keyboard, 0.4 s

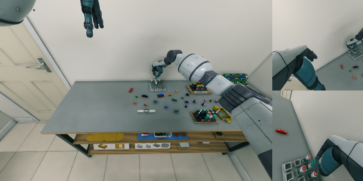R 190 530 753, 4 100 5, -68 0 73, 3, tips 21 40 152, 25 73 154, 9 54 83. L -168 94 465, 0 100 0, 2 0 -100, 119, tips 21 14 152, 30 -130 154, 6 -130 154. Base. Camera 646, 0 70 72, 100 0 0

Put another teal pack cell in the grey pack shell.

R> d25 r40 s32 e3 x3 middle 0 0 -3
